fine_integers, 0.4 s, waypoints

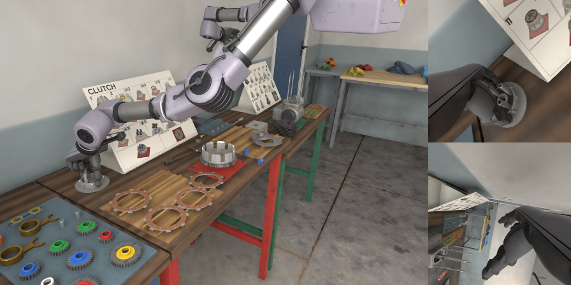R 643 -365 338, -59 -67 -45, 68 -71 16, 96, tips 15 -12 123, 26 105 124, 5 106 125, -16 106 122, -40 102 103. L 518 547 22, 0 0 -100, -100 4 0, 61, tips 15 -8 125, 24 -82 125, 5 -85 125, -11 -40 60, -27 -38 55. Base. Camera -277 896 492, 60 -69 -40, -75 -66 2
64261,-36480,33831,21783,7517,-12375,9600,1503,-1207,12306,2592,10544,12443,500,10635,12532,-1610,10619,12174,-3972,10202,10318,51812,54688,2178,-21743,22667,35,6094,1487,-757,12459,2369,-8214,12532,500,-8487,12522,-1142,-3999,6015,-2713,-3762,5500,0,0,0

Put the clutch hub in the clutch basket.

64261,-36473,33833,21784,7517,-12374,9600,1499,-1201,12307,2592,10539,12445,500,10631,12533,-1610,10615,12175,-3972,10200,10320,51806,54654,3292,-21737,22673,33,4625,1605,-2788,12257,2285,-7282,12438,500,-7380,12317,-1147,-4125,5721,-2715,-3862,5229,-3,-20,1
